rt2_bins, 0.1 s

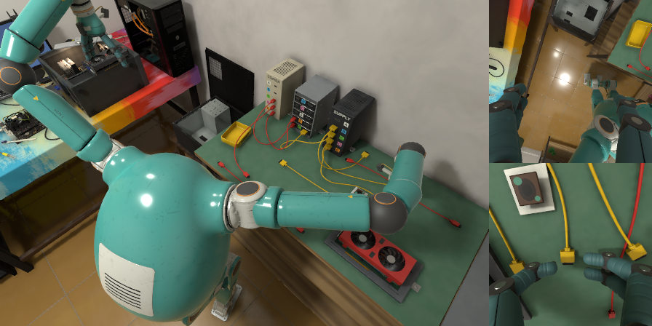R 417 -633 831, -5 -11 -99, 90 -43 0, 34, tips 0 -26 129, 12 25 130, -12 25 130. L 329 389 1221, 0 0 -100, 0 -100 0, 126, tips 0 75 145, 12 -74 147, -12 -74 147. Base. Camera -250 -402 1722, 55 28 -79, 41 -91 -4

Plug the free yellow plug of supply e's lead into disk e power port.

0 129 128 128 128 128 128 185 128 128 128 128 128 128 128 128 128 128 128 128 128 128 128 0 128 128 128 128 128 128 128 128 128 128 128 128
